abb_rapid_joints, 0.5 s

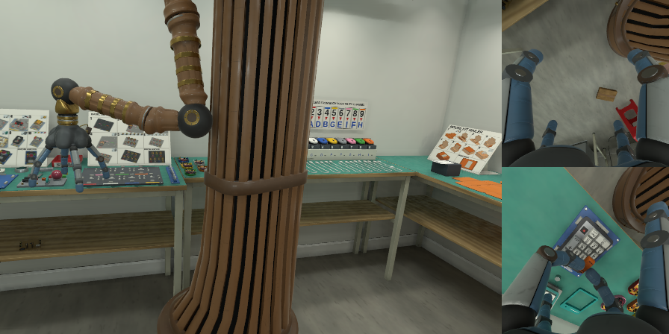R joints 29 -9 4 109 1 -100 -100, 396 -456 858, 0 0 -100, 40 92 1, 9, tips 0 -15 163, 136 0 166, 0 14 163, -127 0 171. L joints 11 -25 41 124 17 -104 45, 199 538 915, 0 0 -100, 0 -100 0, 195, tips 0 110 179, 110 0 179, 0 -110 179, -110 0 179. Torso joints 580. Base. Camera -1024 770 1276, 75 -61 -25, -62 -79 7
T_ROB_R: MoveAbsJ [29.4,-9.4,4.4,109.4,1.1,-99.8,-100.2], vmax, fine, tool0;
T_ROB_R: g_MoveTo 9.5;
T_ROB_R: Set_thumb [0.0,-14.9,163.0];
T_ROB_R: Set_index [135.6,0.0,166.4];
T_ROB_R: Set_middle [-0.4,14.2,163.2];
T_ROB_R: Set_ring [-126.7,0.2,170.9];
T_ROB_L: MoveAbsJ [10.9,-25.0,41.2,123.5,16.6,-103.6,44.7], vmax, fine, tool0;
T_ROB_L: g_MoveTo 195.4;
T_ROB_L: Set_thumb [0.0,109.8,178.8];
T_ROB_L: Set_index [109.8,0.0,178.8];
T_ROB_L: Set_middle [0.0,-109.8,178.8];
T_ROB_L: Set_ring [-109.8,0.0,178.8];
Set_torso [580.3];
Set_base [0.0,0.0,0.0];

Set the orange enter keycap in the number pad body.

T_ROB_R: MoveAbsJ [28.6,-12.9,10.5,108.0,2.0,-95.7,-109.0], vmax, fine, tool0;
T_ROB_R: g_MoveTo 0.0;
T_ROB_R: Set_thumb [0.0,-12.0,160.8];
T_ROB_R: Set_index [136.4,0.0,166.1];
T_ROB_R: Set_middle [0.3,9.3,159.5];
T_ROB_R: Set_ring [-126.4,0.2,171.1];
T_ROB_L: MoveAbsJ [10.8,-24.9,41.2,123.5,16.5,-103.7,44.8], vmax, fine, tool0;
Set_base [-0.1,-0.1,0.0];
